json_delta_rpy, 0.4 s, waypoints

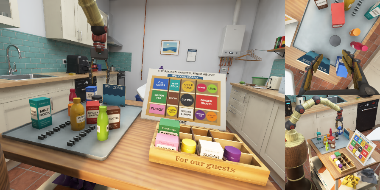R 749 65 180, -1 -1 -100, -52 85 0, 74. Base. Camera 39 -360 288, 95 22 -22, 24 -97 7

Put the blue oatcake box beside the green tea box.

{"arm": {"position": {"x": 57.3, "y": 92.1, "z": -12.2}, "rotation": {"roll": 0.2, "pitch": -0.6, "yaw": -12.3}}, "base": {"forward": 0.1, "left": -0.1, "turn_left": 0.0}}
